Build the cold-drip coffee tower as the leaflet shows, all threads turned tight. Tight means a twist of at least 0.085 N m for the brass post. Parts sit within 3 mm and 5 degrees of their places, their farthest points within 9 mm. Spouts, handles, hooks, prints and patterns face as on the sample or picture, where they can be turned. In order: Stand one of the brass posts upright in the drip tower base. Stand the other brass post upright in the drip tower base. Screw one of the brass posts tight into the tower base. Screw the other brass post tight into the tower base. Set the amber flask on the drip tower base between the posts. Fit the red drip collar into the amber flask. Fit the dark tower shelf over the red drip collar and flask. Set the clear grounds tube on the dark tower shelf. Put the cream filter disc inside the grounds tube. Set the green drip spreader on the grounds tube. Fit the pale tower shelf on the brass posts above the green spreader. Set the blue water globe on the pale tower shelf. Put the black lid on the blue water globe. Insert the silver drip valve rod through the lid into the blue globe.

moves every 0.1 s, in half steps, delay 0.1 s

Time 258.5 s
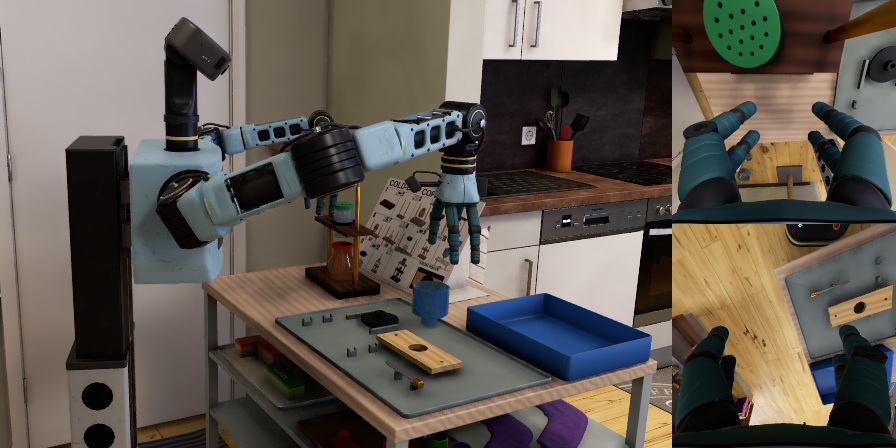C514 R555591586500600499484501599112t519434631i519566631m481566631r481434631e498546535 L494612765500600500541500409057t519537631i519463631m481464631r481536631e420572751

hold
hold
hold
L494504476500506500500t500512500i500488500m500488500r500512500
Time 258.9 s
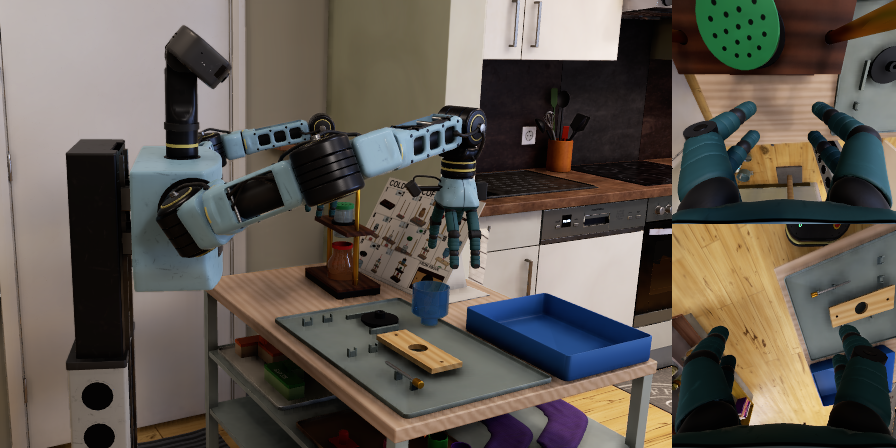C514 R555592586500600499484501599112t519434631i519566631m481566631r481434631e498548536 L494613765500600500541500409057t519537631i519463631m481464631r481536631e420575751

L493510448500516500500t500515500i500484500m500484500r500516500
L493520413500526500500i500487500
L489524387500534500500
L488528368500540500500t500502500
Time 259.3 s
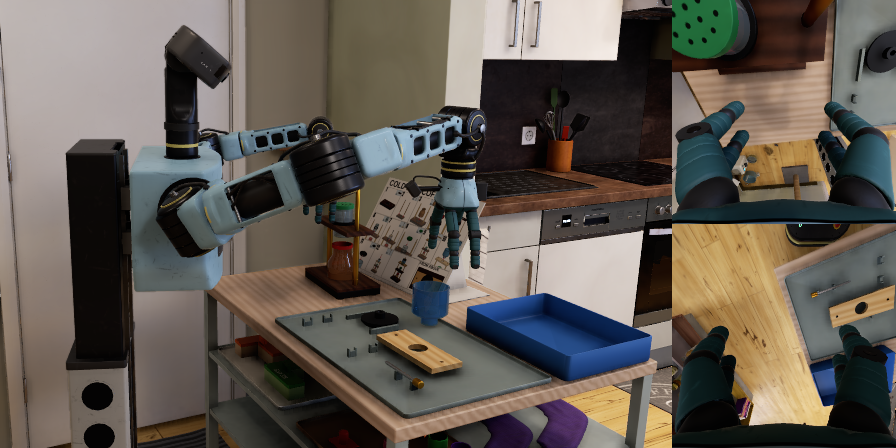C514 R555592586500600499484501599112t519434631i519566631m481566631r481434631e498549536 L493616756500600501532501405085t519551631i519450631m481450631r481550631e419575751

L491530359498544499500
L498534356498546499500
L504534356498546501500
L514536357498546501500
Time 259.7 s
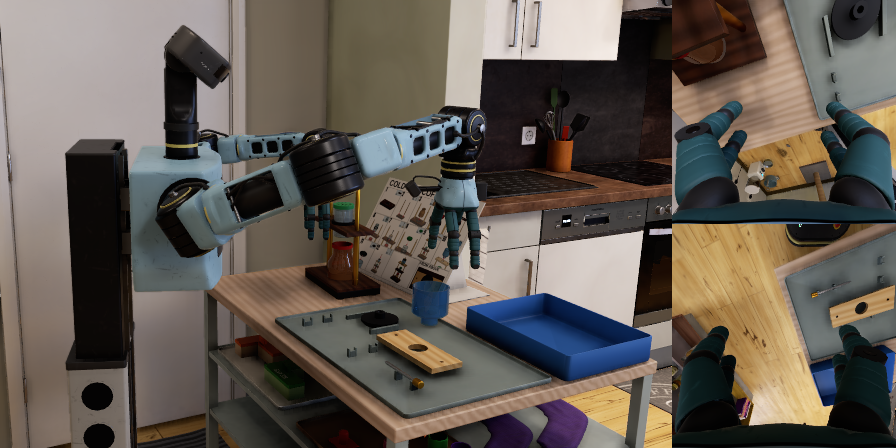C514 R555592586500600499484501599112t519434631i519566631m481566631r481434631e498549536 L493621734500600501508501400087t519552631i519449631m481448631r481552631e418575751

L524536357498546501500
L536536361498546499500
L544536363498544499500e618514484
L551536367498544499500e625512474
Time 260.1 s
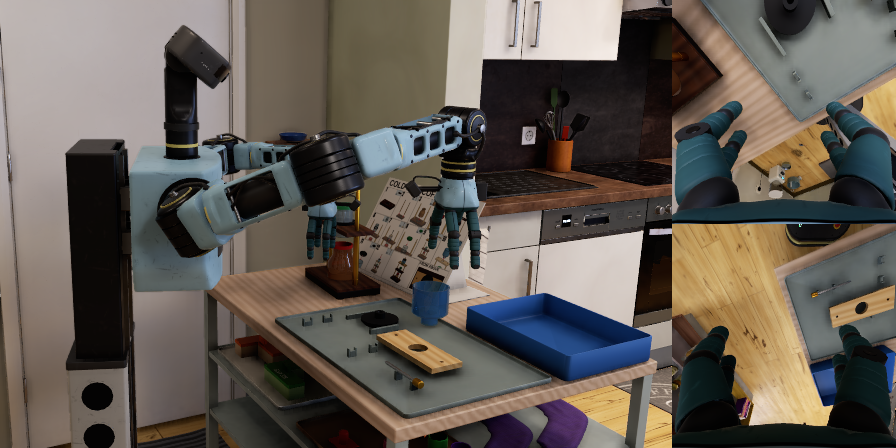C514 R555592586500600499484501599112t519434631i519566631m481566631r481434631e498549536 L497627711500600501482501402087t519552631i519449631m481448631r481552631e430577751

L558536369498544499500
L568536373498546499500
L575538377498546499500
L583538384499546498500
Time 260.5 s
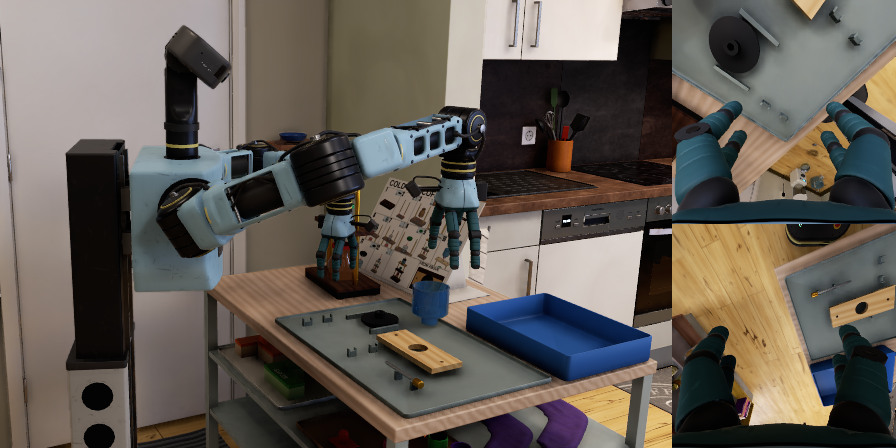C514 R555592586500600499484501599112t519434631i519566631m481566631r481434631e498549536 L507633690499600501458501409087t519552631i519449631m481448631r481552631e452580746

L590536390499546498500
L599536396499546498500
L605534404499546498500
L611534412499546498500
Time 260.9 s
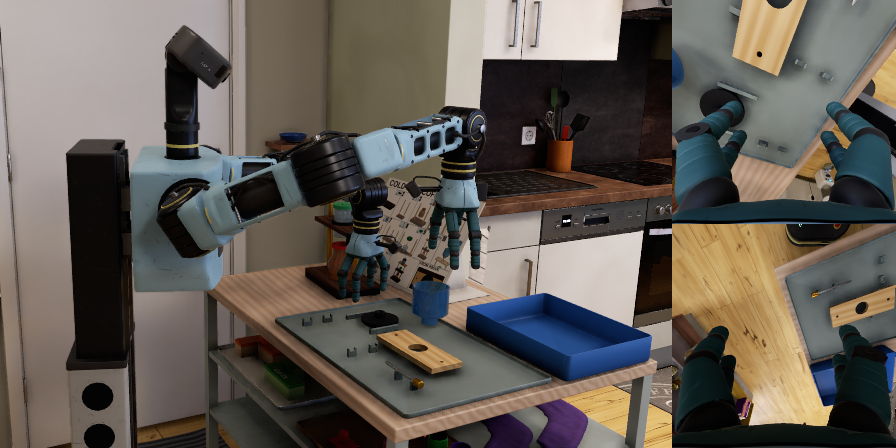C514 R555592585500600499484501599112t519434631i519566631m481566631r481434631e498549536 L522640672499600501436500423087t519552631i519449631m481448631r481552631e471583732

L613532419499544498500
L605528427499540498500
L593524438499534496500
L573518452499528496500
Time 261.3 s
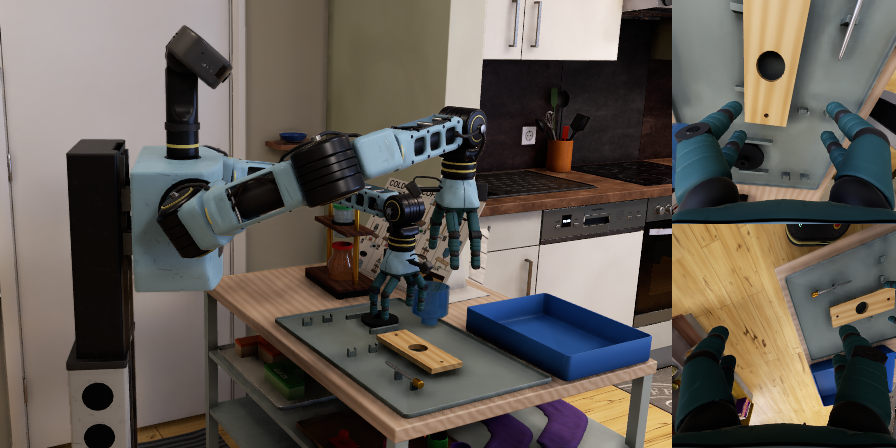C514 R555592585500600499484501599112t519434631i519566631m481566631r481434631e498548535 L541645659498600501419499441087t519552631i519449631m481448631r481552631e485586714

L553514465499520496500
L531508479499512498500
L515502492499506498500
hold
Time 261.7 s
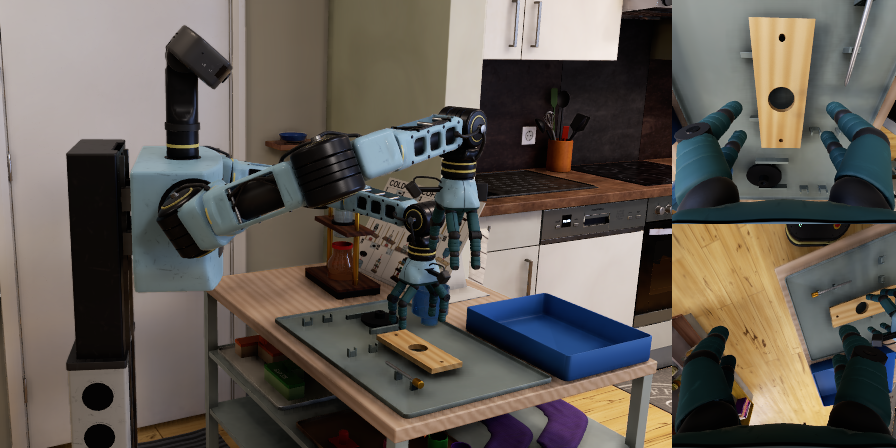C514 R555592585500600500484500599112t519434631i519566631m481566631r481434631e498548535 L550647653499600500413499450087t519552631i519449631m481448631r481552631e490586701

L499498502
hold
hold
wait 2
L496500505
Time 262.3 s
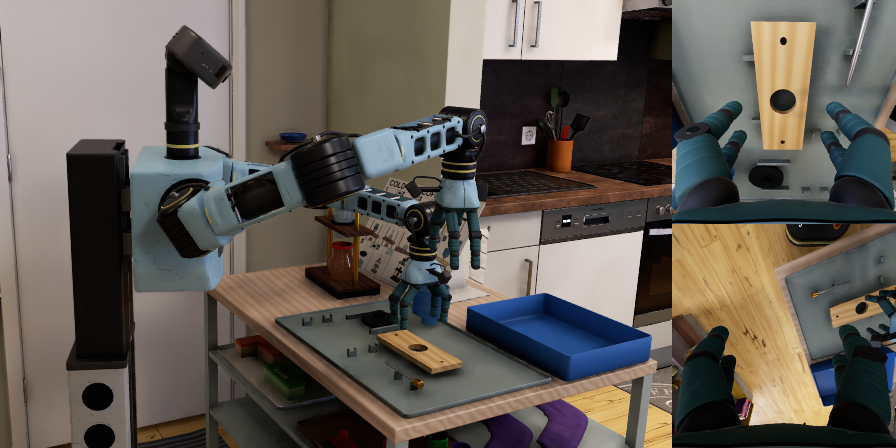C514 R555592585500600500484500599112t519434631i519566631m481566631r481434631e498549535 L550647653500600500413500451087t519552631i519449631m481448631r481552631e490586700

hold
hold
hold
hold
L500522500
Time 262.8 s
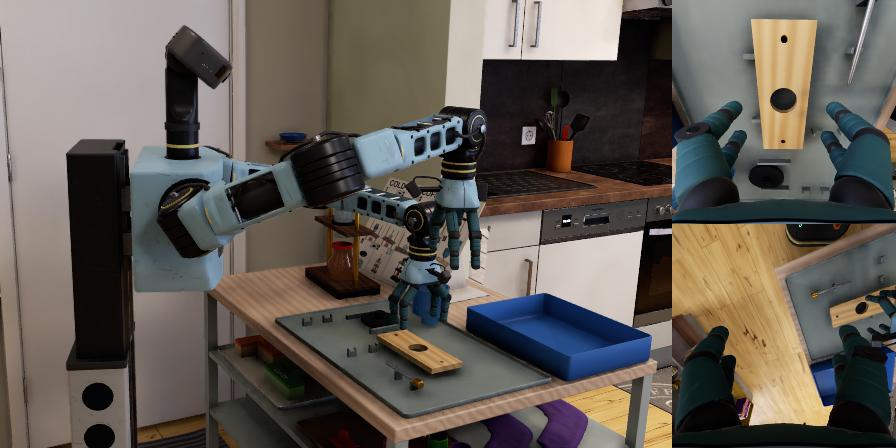C514 R555592585500600500484500599112t519434631i519566631m481566631r481434631e498549535 L550647654500600500413500451087t519552631i519449631m481448631r481552631e490586701

L502546501
L499568502
L499576502
L498572501
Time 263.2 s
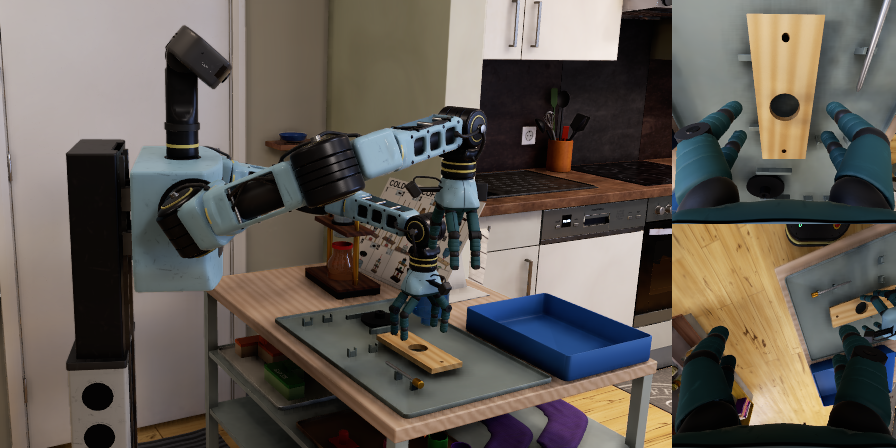C514 R555592585500600500484500599112t519434631i519566631m481566631r481434631e498549535 L550655654499600500413500451087t519552631i519449631m481448631r481552631e490589699

L498558501
L498536501
hold
hold
